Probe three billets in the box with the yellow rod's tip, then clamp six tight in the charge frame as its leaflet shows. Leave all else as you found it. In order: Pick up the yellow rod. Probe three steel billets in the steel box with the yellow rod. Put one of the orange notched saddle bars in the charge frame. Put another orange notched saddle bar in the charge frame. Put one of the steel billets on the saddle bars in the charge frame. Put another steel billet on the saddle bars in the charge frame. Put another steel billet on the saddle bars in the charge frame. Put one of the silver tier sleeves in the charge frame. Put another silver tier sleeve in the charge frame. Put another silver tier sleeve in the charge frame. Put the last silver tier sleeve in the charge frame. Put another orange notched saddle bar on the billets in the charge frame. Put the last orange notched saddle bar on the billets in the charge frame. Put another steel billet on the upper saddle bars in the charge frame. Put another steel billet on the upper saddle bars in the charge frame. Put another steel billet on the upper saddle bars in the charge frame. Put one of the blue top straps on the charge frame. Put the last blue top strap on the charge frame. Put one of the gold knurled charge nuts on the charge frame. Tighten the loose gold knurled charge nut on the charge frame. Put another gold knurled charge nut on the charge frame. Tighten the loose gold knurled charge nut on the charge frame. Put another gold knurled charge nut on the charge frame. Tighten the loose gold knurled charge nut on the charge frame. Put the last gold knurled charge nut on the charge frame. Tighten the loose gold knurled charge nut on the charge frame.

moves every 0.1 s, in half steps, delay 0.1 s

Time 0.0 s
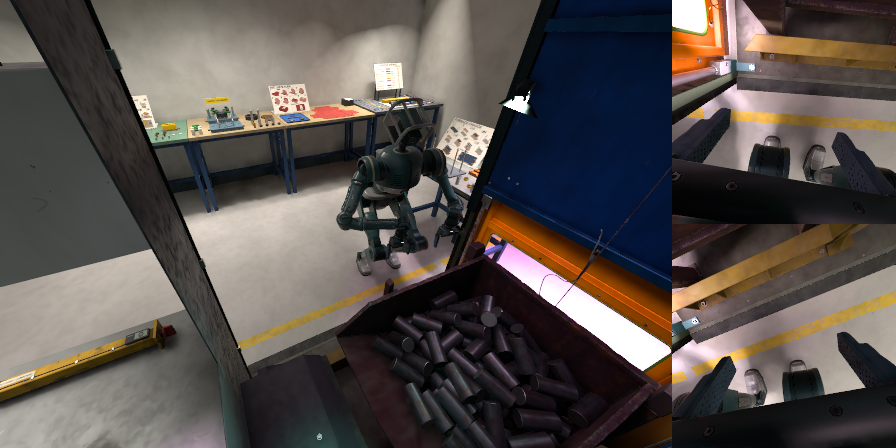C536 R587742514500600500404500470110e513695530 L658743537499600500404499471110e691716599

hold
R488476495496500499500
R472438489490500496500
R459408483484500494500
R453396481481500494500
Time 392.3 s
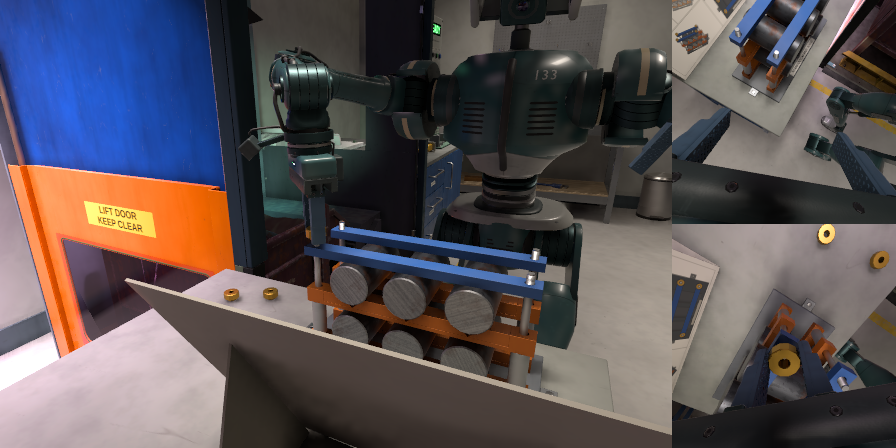C518 R491553396502600501472500596031e479493470 L603530379445583511519500598110e697518394

R500506502
hold
hold
R500500500500500500500
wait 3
R500500500500500500510
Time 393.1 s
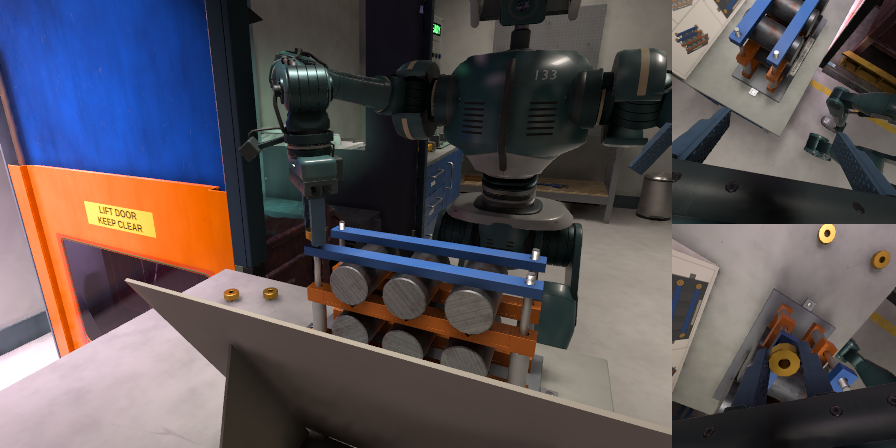C518 R491553396502600501472500596031e479493470 L603530379445583511519500598110e697518394

R500500500500500500509
hold
hold
R500500500500488500500
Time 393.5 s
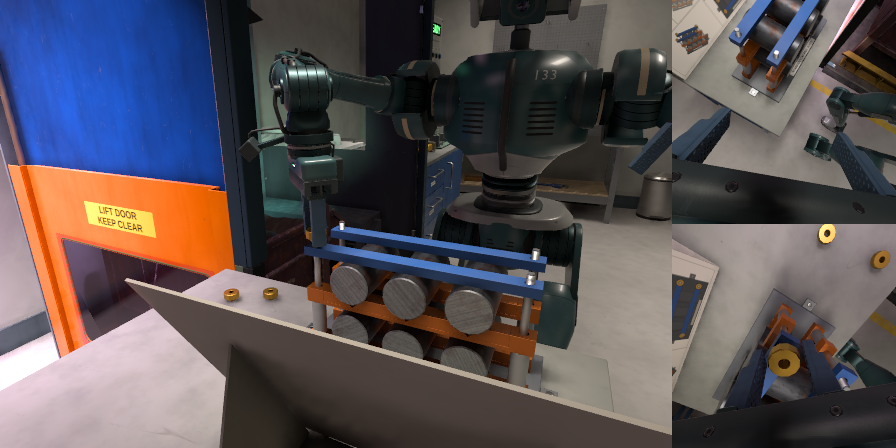C518 R491553396502600501472500596040e479493470 L603530379445583511519500598110e697518394

R498502500500454500500
R499504502500424500500
R499504502500406500500e500506498
R500502500498398500500
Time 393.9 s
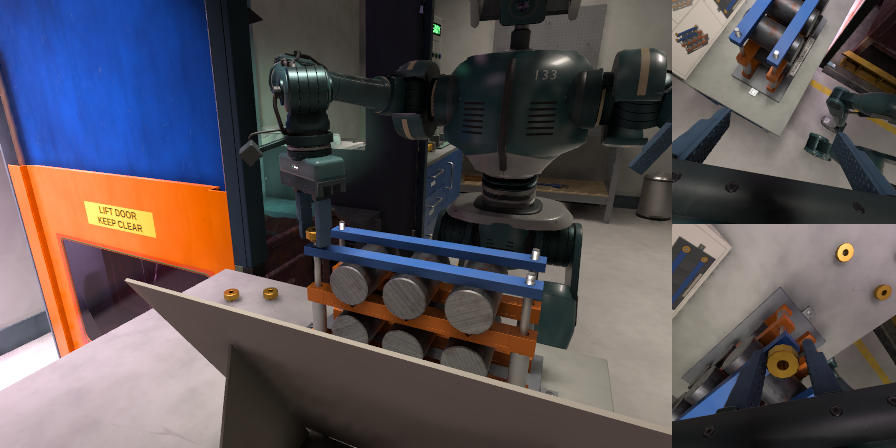C518 R491554396501600501438500578040e479494470 L603530379445583511519500598110e697518394

R500500500498398500500
R498500500500398500500e499506502
R498498500500396498500
R500498500498396499500
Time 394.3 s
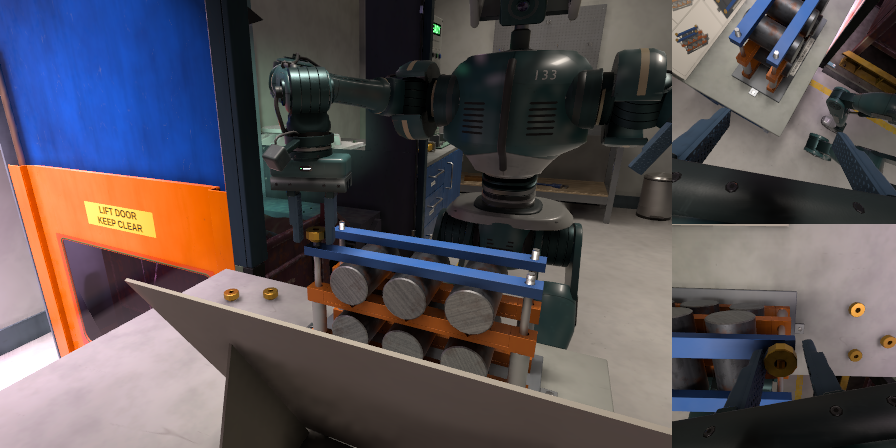C518 R491553396500600501400500505040e479496470 L603530379445583511519500598110e697518394

R500500500498396500500e499502502
R500500500498398500500
R500500500498398500500
R500500500500404500500e499506502
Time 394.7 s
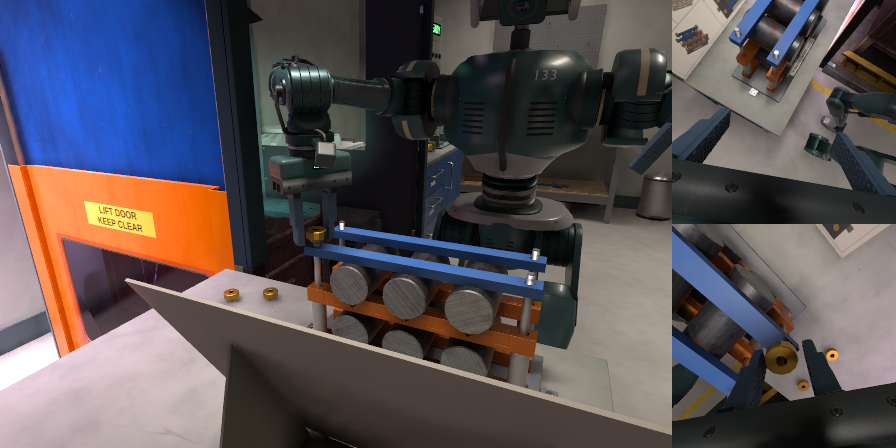C518 R491553396500600500418500443040e478496471 L603530379445583511519500598110e697518394

R500500500500418500500
R505500495500440500500
R516500482500470500500
R521500466
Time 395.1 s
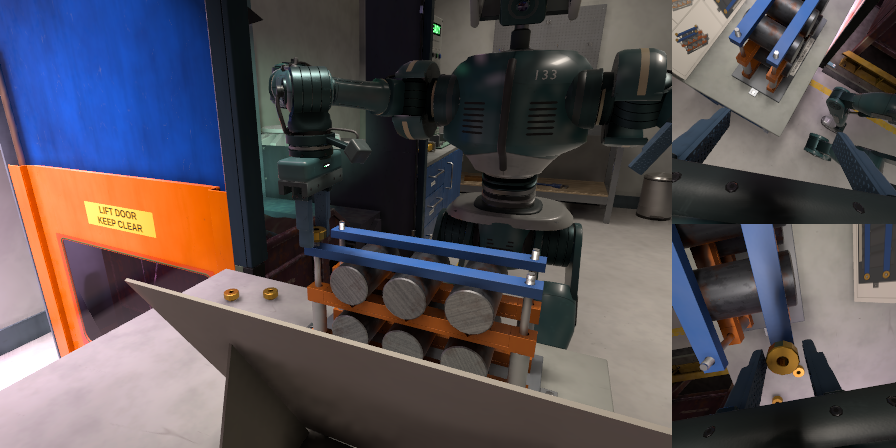C518 R492553396500600500458500409040e478498470 L603530379445583511519500598110e697518394

R511502460
R495500454e523494468
R473500455
R456502474
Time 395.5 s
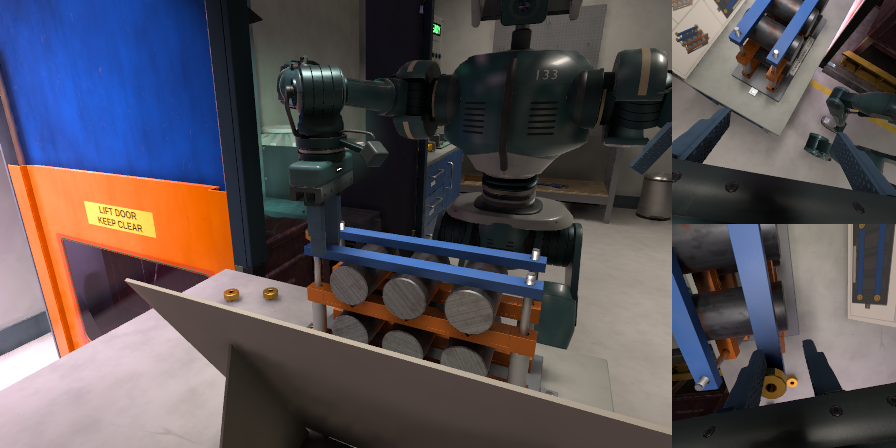C518 R495553388501600501459501409040e483498463 L603530379445583511519500598110e698518394

R452502497
R449502512
R453502526
R466502531
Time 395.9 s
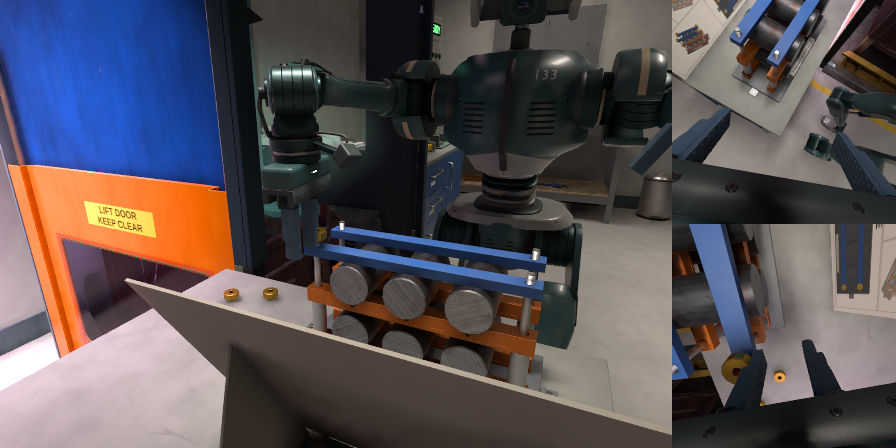C518 R486553386500600500459500409039e484498461 L603530379445583511519500598110e697518394

R485502539
R502500541
R515500537
R527498524500500500500
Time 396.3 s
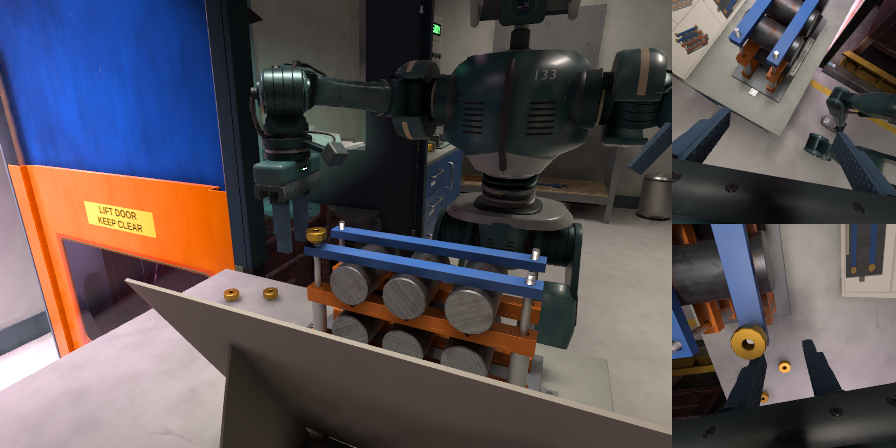C518 R484554395500600500459500409040e479498470 L603530379445583511519500598110e697518394

R537500507
R543500491e508490490
R544500477
R532500470
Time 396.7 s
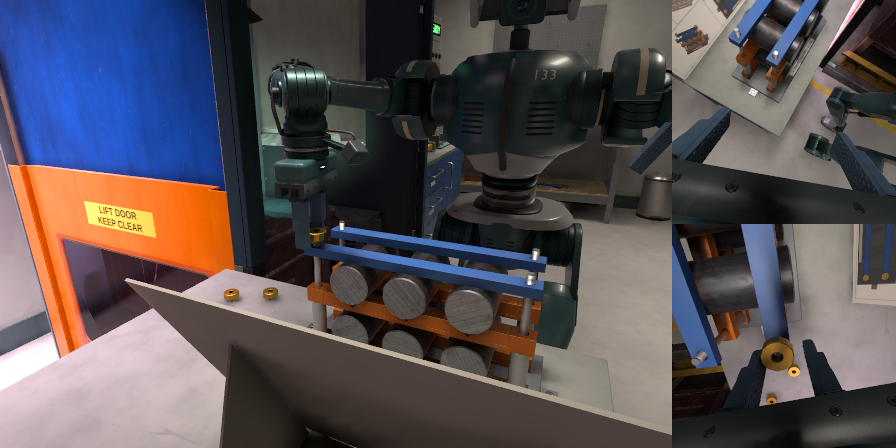C518 R491554395499600500460500409041e479498470 L603530379445583511519500598110e697518394

R515500461
R495500454
R474500453
R458500473
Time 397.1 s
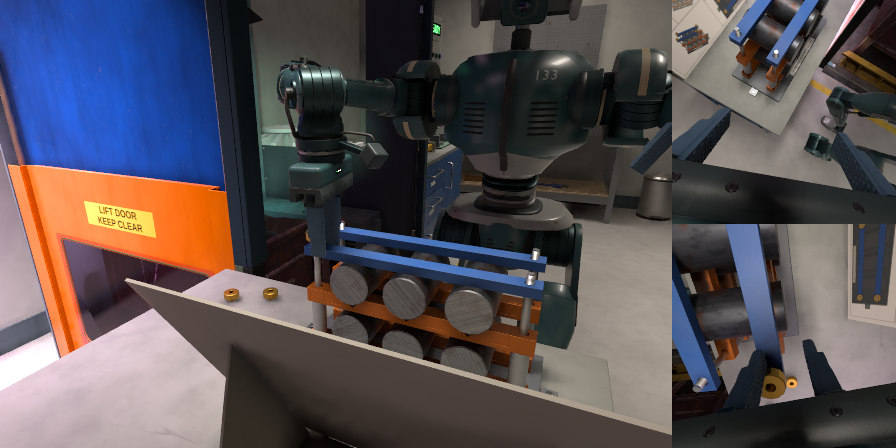C518 R495554388501600500460501409040e483498463 L604530379445583511519500598110e697518394

R454500497
R450500514
R453500526
R464500531
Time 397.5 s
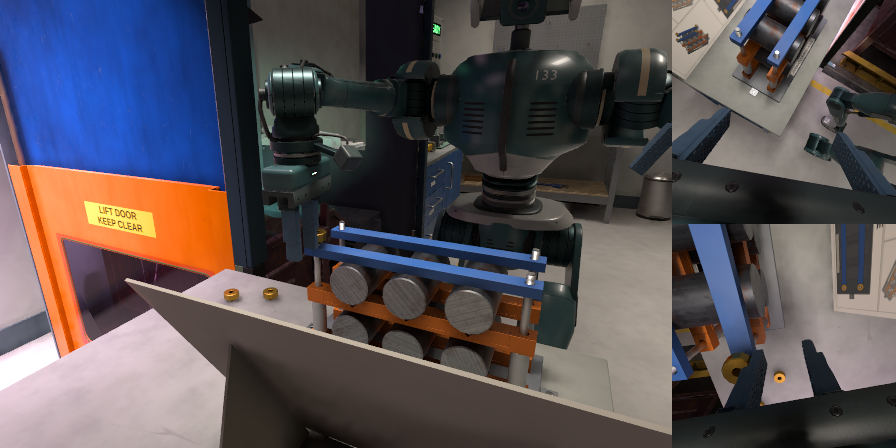C518 R485554387500600499459499409039e483499463 L603530379445583511519500598110e697518394

R483500539
R502500541
R517498535e483492531
R526498522e491488521
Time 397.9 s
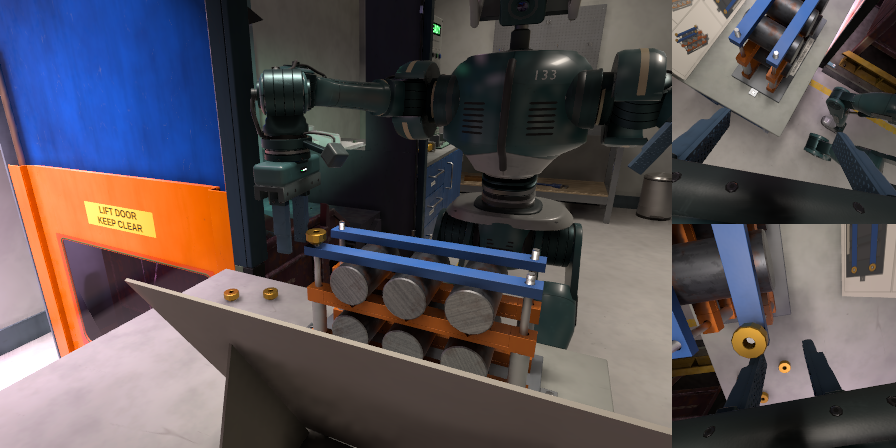C518 R484554395500600500459500409040e478499470 L603530379445583511519500598110e697518394

R535500508
R543500491
R544500477
R534500469
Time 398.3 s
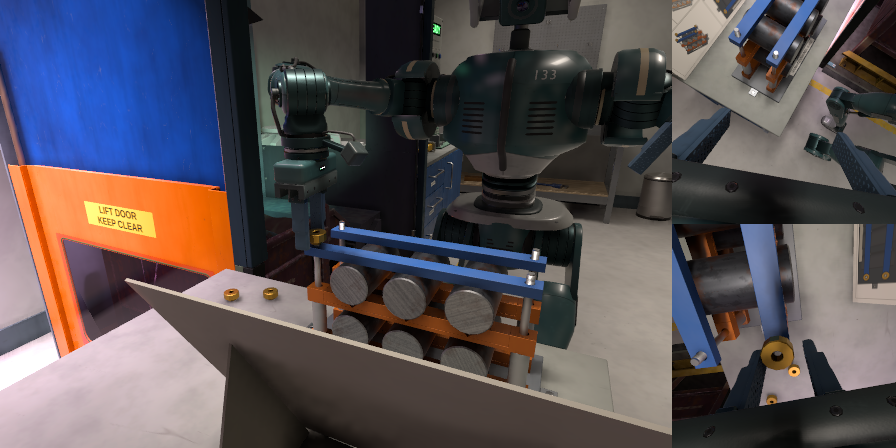C518 R491554396500600500459500409041e479498470 L603530379445583511519500598110e697518394

R515500461
R497500453
R474500453
R456500472
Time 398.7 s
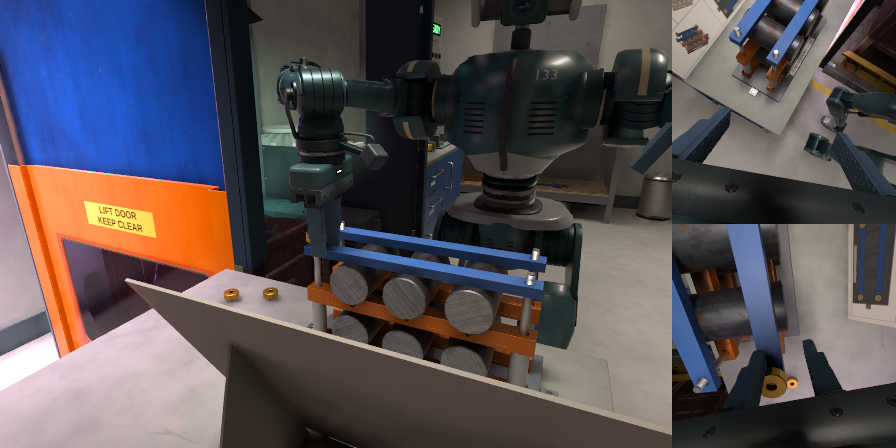C518 R494554387501600500459501409040e484499462 L603530379445583511519500598110e698518394

R452500495
R448500513
R448502523
R455500527
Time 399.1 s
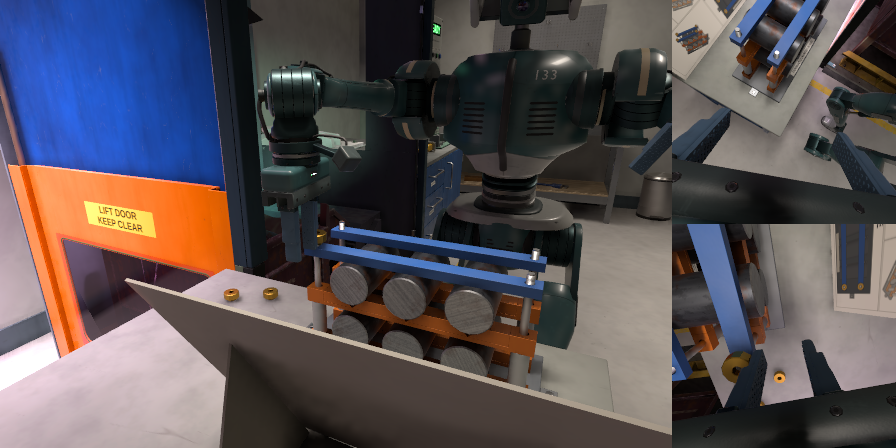C518 R484554387500600499459499409040e483500463 L603530379445583511519500598110e697518394

R477500539e478492536
R501500545
R519500545
R532498531
